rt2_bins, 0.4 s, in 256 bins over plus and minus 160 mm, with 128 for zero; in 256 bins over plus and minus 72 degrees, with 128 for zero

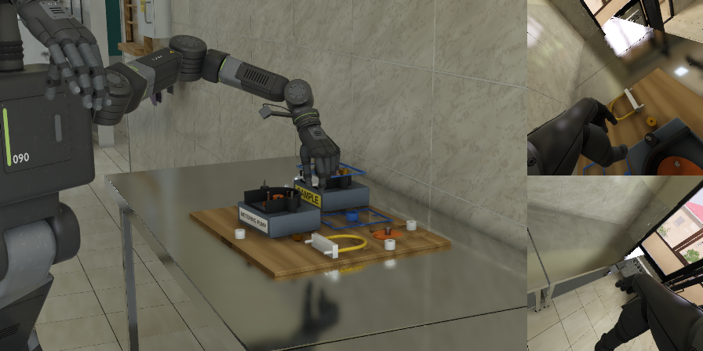R 462 -197 451, 0 0 -100, 100 0 0, 96, tips 15 -12 123, 21 106 124, 4 106 125, -13 107 122, -28 104 102. L 300 596 130, -1 0 -100, -92 40 0, 25, tips 15 -19 124, 15 -74 126, 6 -44 72, -10 -40 65, -22 -40 58. Camera 1436 -937 616, -63 74 -23, 77 64 -2

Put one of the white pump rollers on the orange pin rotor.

0 128 128 128 128 128 128 0 128 128 128 128 128 128 128 128 128 128 128 128 128 128 128 200 132 125 129 128 130 190 128 128 128 128 128 128 128 128 128 128 128 129 129 128 129
